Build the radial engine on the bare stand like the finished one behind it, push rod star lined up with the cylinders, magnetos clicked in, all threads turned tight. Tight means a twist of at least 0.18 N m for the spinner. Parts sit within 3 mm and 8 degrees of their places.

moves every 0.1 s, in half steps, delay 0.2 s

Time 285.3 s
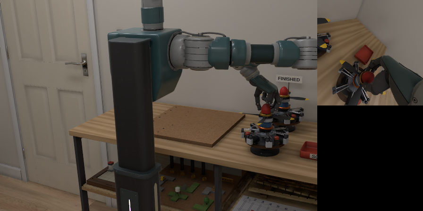C517 R600626630498600501593502463034t516520624i525567625m506570625r490543556l478542551e615562569

R496500502502388500500t499496500i499510500m500505500r500499502
R496500502502380500500t500499500r500498506l501498505
R496498502502380498500t500501500i500503500r500499504l501499504
R496498502504390498500l501499506
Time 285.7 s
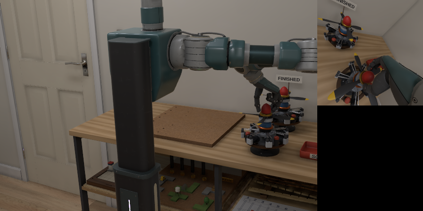C517 R600626630497600501596503529045t515516624i524575626m506575625r490542557l478541552e613561552

R496498502504400500500t500501500r500498503
R496498502504410500500r500498503l500499503
R496498500504418500500r500499503
R498498500502424500500l500500501
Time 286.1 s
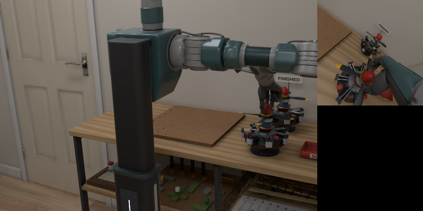C517 R599626631497600500550502587044t515517624i524577626m506576625r490540563l479539558e606559532

R500498500502426500500
R498498502504426500500r500501501
R496500500504428500500
R496498500502426500500r500501501
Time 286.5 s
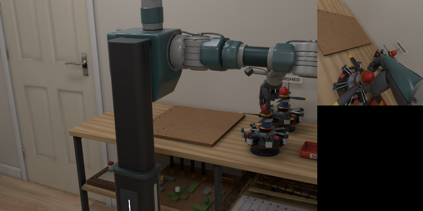C517 R599626631498600500498500600044t515517624i524577626m506576625r490539565l479539559e603558527

R496498498500418500500
R496498500502406500500
R496500500502396500500
R496498498502388500500
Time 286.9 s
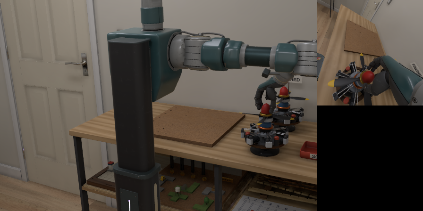C517 R599626630498600500446499584044t515517624i524577626m506576625r491540566l479539559e606559532

R496498498502382500500e533494597
R498498496502380500500
R500498498502380498500
R498502494500378498500e513500595
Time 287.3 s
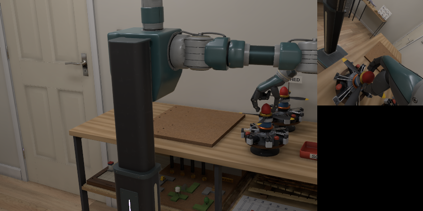C517 R600626630498600501402498521044t515517624i524577626m506576625r491540566l479539559e612560549

R498500496500378498500
R500498496500378498500
R500498496502390498500e500496558
R500500498502410498500
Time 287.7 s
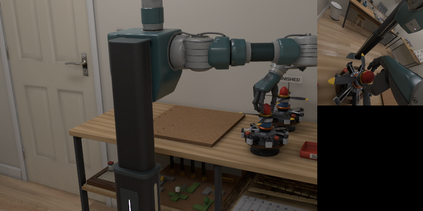C517 R600626630498600501420499440044t515517624i524577626m506576625r491540566l479539559e615559568

R500498498500438498500
R498500498498470498500
hold
R498500500500500498500
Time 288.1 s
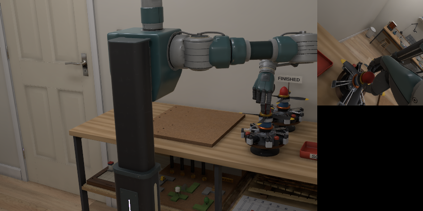C517 R601626629498600501465500406044t515517624i524577626m506576625r491540566l479539559e615559577

hold
Rt500505500i500494500m500495500
R496498498500504500500
R498498498500508500500i500494500m500495500
R498500498500510500500t500499500i500494500m500495500
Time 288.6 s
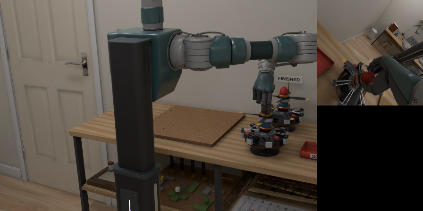C517 R601626630499600501466500406039t515520624i524573626m506573625r491540566l479539559e615559577

R496500498500514498500i500494500m500495500
R496498500500520498500i500494500m501500500
R496498500500534500500i500494500
R496500502500554500500t501504500i499498499m500497499e502498480
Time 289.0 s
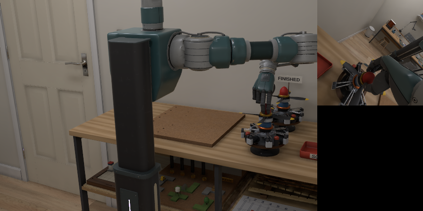C517 R601626629499600501458500409034t515519624i524566626m506569626r491540566l479539559e615559576

R496500502500578500500t501510498i499496498m499493498r500500498l500500498
R494500502500600500500t501511498i499495498r500500497l501500497
R494500504500614500500t500511498i499493498m500492498
R496498504500618500500t500512498i498492498m500492497r500500497l501501497e494498417
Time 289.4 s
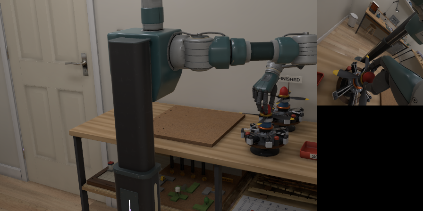C517 R600626629499600500423500436030t516522624i524565625m506569625r491540565l479539558e615559572

R496498506500618500500t500513497i498491497m500491497r499500497
R498500506500620500500t500515497i498490497m500490497l500500498
R498500506500606500500r500500497l500500498
R500498504500576500500t499514497l500500498
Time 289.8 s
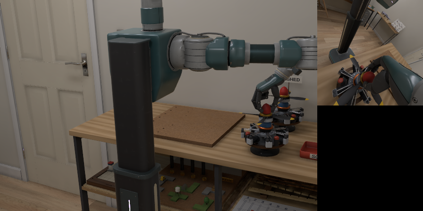C517 R599626630499600499401499513029t517523624i524565625m506569625r490540561l479540555e614559556

R500498504502552500500r500501497l500501498
R500500504502540498500
R500498504500538498500
R502498504500538498500t498515497r500501499l500501499
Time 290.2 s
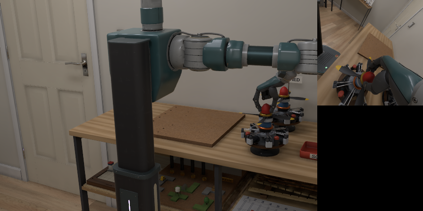C517 R599626630497600500421498561029t517522624i524565625m507568625r490541558l479541552e610559542

R502500504500548498500
R502500502500564498500
R502500502500578498500t498516496i498491498r499501499
R502500502500580498500
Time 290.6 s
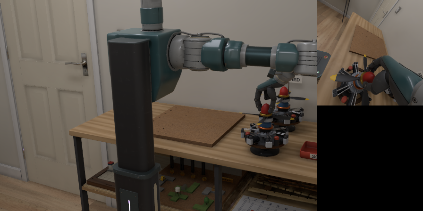C517 R599626630497600500444499583029t517522624i524565625m507568625r490542557l478542551e607559535

R502500502500578498500
R502500500498574498500
R502500500498572498500
R502500498498574498500
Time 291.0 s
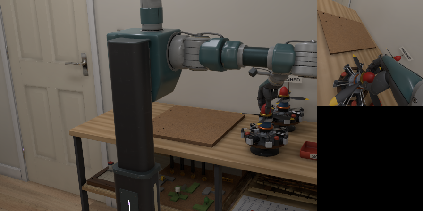C517 R599626631497600501496499600029t516522624i524564626m507568625r490542556l478542551e603558528

R502500498498576498500
R502500498496582498500
R502498496496594498500
R502498494496604498500
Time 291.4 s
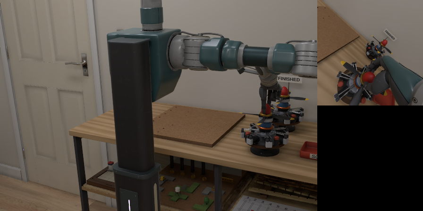C517 R599626631496600501547501589029t515522624i524564626m507568626r490542556l478542551e604558528

R502498494496612498500e542504607
R501498492496618498500
R501498492496620498500e530498629
R499498490494618500500
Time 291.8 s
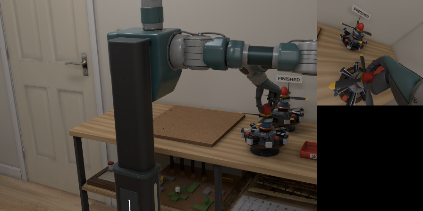C517 R600626631496600502594503534029t515522624i524564626m507568626r490542556l478542551e611561544

R499498490494598500500
R497498492496574500500
R495498492496542500500
hold
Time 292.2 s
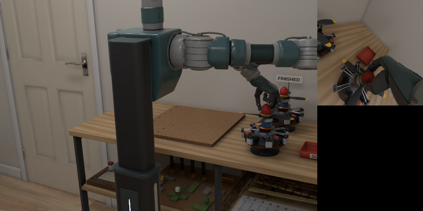C517 R601626631498600503592503461029t516522624i524564626m507568625r490542556l478542551e615562566

hold
hold
R496498498500500500500
Rt497516496i498492497r500501500
hold
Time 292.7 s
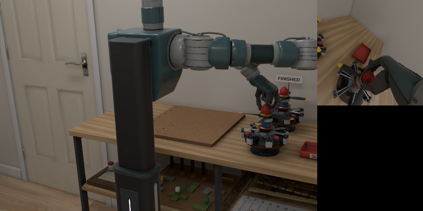C517 R601626631498600502586502449029t516521624i524564626m507567625r490542556l478542551e615563570

hold
R494498496498494500500t498510498i499496499m500495498
R492498493498488502500t500502500i500499500m500499500
R492498493498482502500t500499500i500501500m500501500
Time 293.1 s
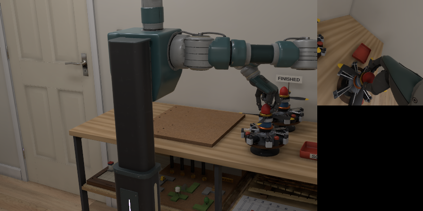C517 R601626631499600503586503449029t516521624i524564625m507567625r490543556l478542551e615563570

R494498494498474500500t499499500i500501500m500501500
R494498496500452500500t498498500i500501500m500502500
R494498498500430500500t499498500i499502500m500503500
R496498500500406500500t499495500i499509500m500507500r500498502l500499502
